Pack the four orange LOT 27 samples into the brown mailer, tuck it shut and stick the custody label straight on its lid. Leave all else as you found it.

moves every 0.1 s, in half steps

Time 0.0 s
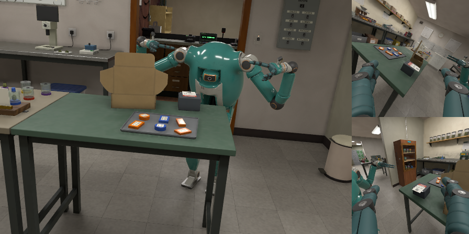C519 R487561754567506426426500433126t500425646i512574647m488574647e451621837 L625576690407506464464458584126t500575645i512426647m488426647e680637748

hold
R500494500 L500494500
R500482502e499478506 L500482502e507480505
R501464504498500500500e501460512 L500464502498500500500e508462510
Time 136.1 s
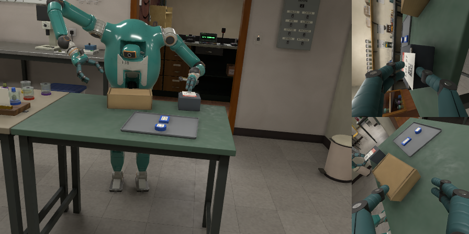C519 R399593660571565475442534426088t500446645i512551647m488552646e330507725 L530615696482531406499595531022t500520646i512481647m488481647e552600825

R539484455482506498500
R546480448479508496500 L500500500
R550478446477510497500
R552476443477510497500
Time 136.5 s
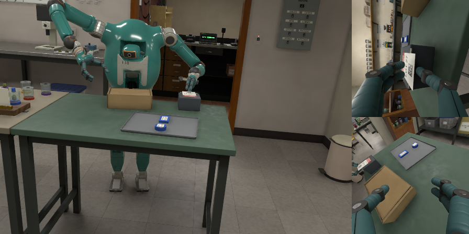C519 R409588648570559460438523425088t500446645i512552647m488552646e332511721 L530615696482531406499595532022t500520646i512481647m488481647e552600825

R555474441477512497500
R555474443479516496500
R554474445482518498500
R550476450484520498500e521536473
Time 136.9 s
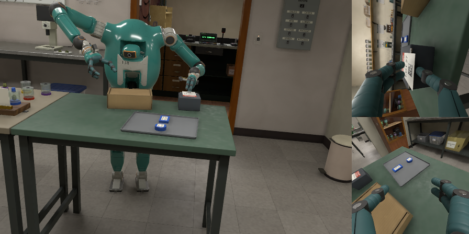C519 R420582635566551445431514429088t500446645i512552647m488552646e337517715 L530615696482531407499595532022t500520646i512481647m488481647e552600825

R547482456490520499500e517546474
R538490461496520500500e515552476
R533492470500520502500e515552478
R528498478506520503500e518556480
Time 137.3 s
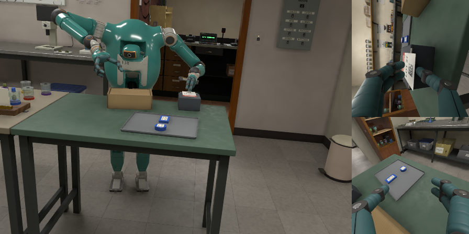C519 R428580627558549435422511438088t500446645i512552647m488552646e341526710 L530614696482531406499595531022t500520646i512481647m488481647e552600825

R523510489515520504500e516560482
R511510495521518504500e514556486
R496518500527518505500e509556489
R480512504531520502500e502552496
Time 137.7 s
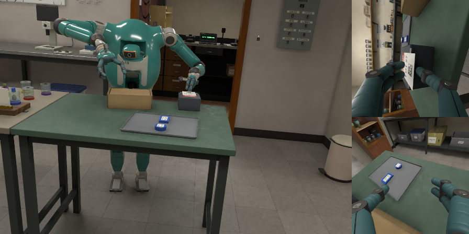C519 R431583626546561436413516453088t500446645i512552647m488552646e344538707 L530615696482531407499595532022t500520646i512481647m488481647e552600825

R465514510536520500500e498550500
R458512517538518497500e492546503
R455516526540514497500e493546505
R456516534542510497500e493544505
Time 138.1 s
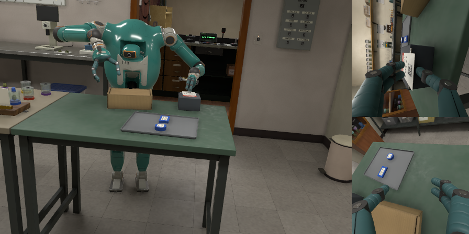C519 R424586629540575448409527469088t500446645i512552647m488552646e343549707 L530615696482531407499595532022t500520646i512481647m488481647e552600825

R454506538540506497500e491538507
R457512544540502495500e491540507
R459506545537498493500e491536509
R461502545533496492500e491532511
